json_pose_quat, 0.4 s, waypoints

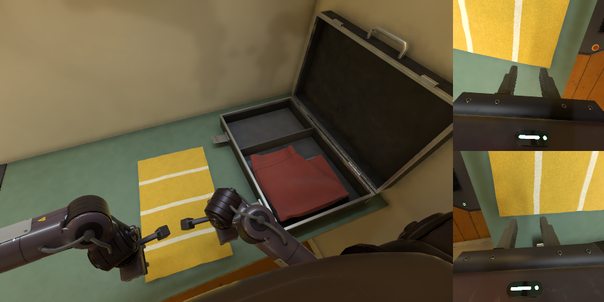R 340 -87 104, 14 0 -99, 99 1 14, 38. L 339 140 105, 14 0 -99, -99 -1 -14, 38. Base. Head -20 52. Camera 124 -25 761, 58 -21 -79, -34 -94 0
{"right": {"position": [0.340, -0.087, 0.104], "rotation": [0.050, 0.703, 0.708, 0.050], "gripper": 0.038}, "left": {"position": [0.339, 0.140, 0.105], "rotation": [0.051, -0.710, 0.701, -0.052], "gripper": 0.038}, "base": [0.000, 0.000, 0.000], "head": [-0.350, 0.908]}

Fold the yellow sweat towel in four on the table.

{"right": {"position": [0.408, -0.089, 0.123], "rotation": [0.031, 0.703, 0.710, 0.032], "gripper": 0.043}, "left": {"position": [0.407, 0.138, 0.123], "rotation": [0.031, -0.711, 0.702, -0.034], "gripper": 0.043}}
